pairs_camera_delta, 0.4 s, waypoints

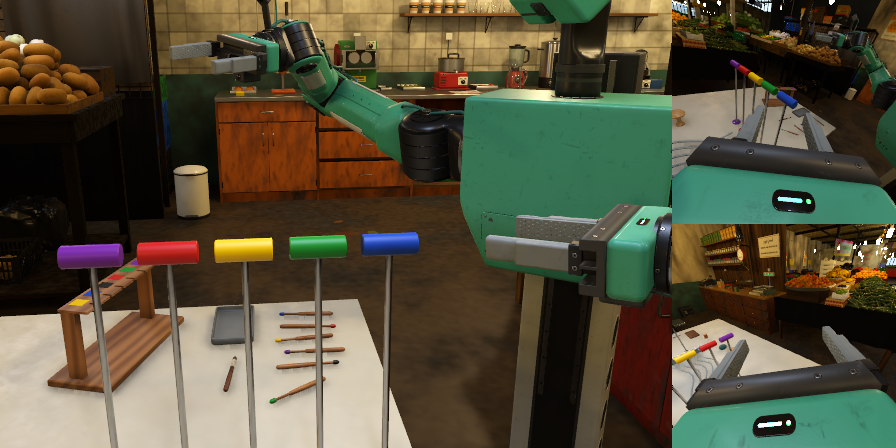R -216 -257 976, -72 27 -64, -69 -35 63, 110. L 164 12 570, -79 -9 60, 60 -27 75, 57. Camera 1325, 0 -96 -29

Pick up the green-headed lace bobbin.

R: position x=+0 y=+0 z=+0 rotation rx=+0.0 ry=+0.0 rz=+0.1 | L: position x=-33 y=+30 z=+100 rotation rx=-0.5 ry=-11.9 rz=-21.1 grip=-25
